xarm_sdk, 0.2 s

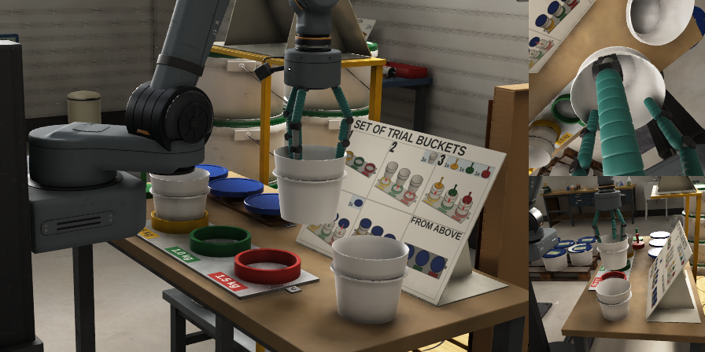R 492 -44 244, 1 0 -100, 0 -100 0, 102. Base. Camera -448 -1280 606, 55 80 -25, 83 -56 2
arm.set_servo_cartesian([492.4, -43.6, 244.1, 179.7, -0.4, -0.1])
arm.set_gripper_position(675)
base.move(0.0, 0.0, 0.0)

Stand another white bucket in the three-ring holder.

arm.set_servo_cartesian([485.9, 7.0, 228.1, 180.1, -0.3, 0.0])
